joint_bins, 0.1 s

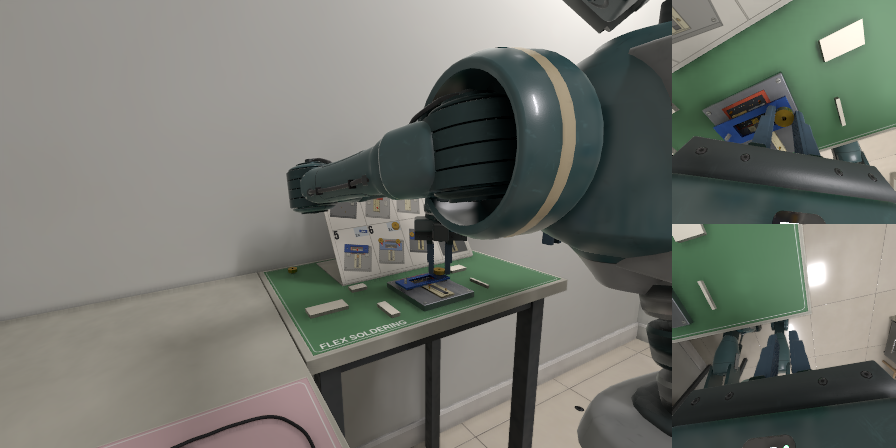R joints 121 48 -121 136 -81 71 71, 308 -172 956, -1 0 -100, 17 -98 0, 15. L joints 80 26 -89 109 80 -89 54, 390 54 891, 0 0 -100, -47 -88 0, 25. Torso joints 383. Base. Camera -232 440 1161, 95 -22 -21, -24 -97 -6

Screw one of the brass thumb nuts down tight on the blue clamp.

128 128 128 128 127 128 128 36 131 128 124 128 129 131 84 48 129 128 128 128
